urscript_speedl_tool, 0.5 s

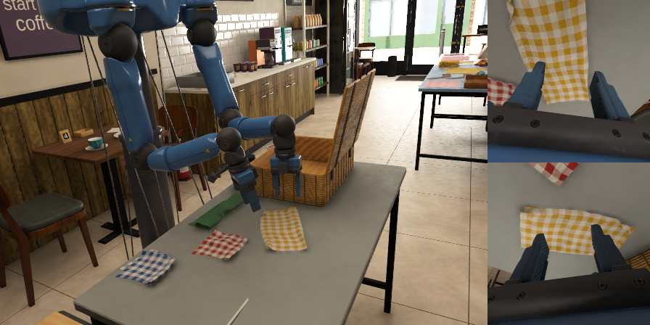R -14 530 1068, 24 97 5, -36 4 93, 58. L 107 530 1132, 2 100 -9, 94 -4 -33, 61. Base. Camera 1451, -3 34 94, 100 7 0

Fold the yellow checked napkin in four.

speedl(in_tool([-0.027, 0.009, 0.003, 0.03, 0.05, 0.24]), a=5) # right
rq_move(87) # right
speedl(in_tool([-0.013, 0.015, -0.001, 0.10, -0.06, 0.64]), a=5) # left
rq_move(82) # left
set_base([0.000, 0.000, 0.000])
